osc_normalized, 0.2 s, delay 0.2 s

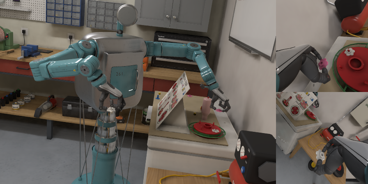R 471 -357 226, 0 0 -100, 59 81 0, 19, tips 17 22 106, 17 69 108, 7 43 68. L 560 377 123, 1 0 -100, -94 -34 -1, 22, tips 17 -21 107, 17 -71 108, 6 -45 62. Base. Camera 1366 -1091 682, -68 67 -29, 67 73 10

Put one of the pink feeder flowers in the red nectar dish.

[0.000, 0.000, 0.000, 0.000, 0.000, 0.000, 0.64, 0.000, 0.000, 0.000, 0.000, 0.000, 0.000, 0.000, 0.000, 0.000, -0.006, -0.034, -0.116, 0.008, 0.001, -0.049, 0.86, 0.000, 0.000, 0.000, 0.000, 0.000, 0.000, 0.000, 0.000, 0.000, 0.000, 0.000, 0.000]
